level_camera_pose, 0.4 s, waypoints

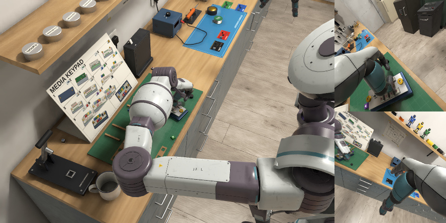R 486 692 1162, 0 100 0, -86 0 51, 119, tips 21 -14 152, 30 130 154, 6 130 155. L 76 1045 931, -4 100 -4, -64 -6 -77, 10, tips 24 -37 133, 26 -80 135, 8 -54 93. Camera 1097, 1 77 64, 100 -1 0
R621673541500600500414500551119t500500500i500500500m500500500 L519761483496600496436494423010t500500500i500500500m500500500

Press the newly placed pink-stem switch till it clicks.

R621673540500600500414500551119 L519762482496600496437495423010t500500501
